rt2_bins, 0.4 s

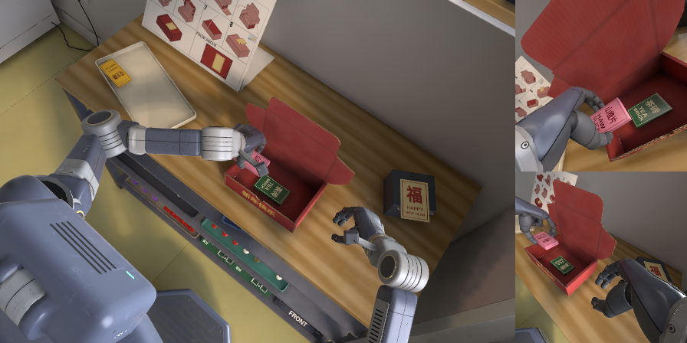R 509 -194 967, -17 39 -90, 93 38 -1, 24, tips 15 27 124, 24 67 125, 7 67 125, -10 40 66, -22 39 60. L 531 99 927, 0 0 -100, -100 -7 0, 46, tips 15 -17 124, 23 -78 125, 6 -77 125, -10 -43 56, -22 -42 51. Base. Camera 104 -196 1889, 38 23 -89, 65 -76 8

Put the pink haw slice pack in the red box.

0 128 127 128 128 128 128 191 128 128 128 128 128 128 128 128 128 128 128 128 128 128 128 132 69 116 128 128 128 172 128 128 128 128 128 128 128 128 128 128 128 128 128 128 128 128 128 128
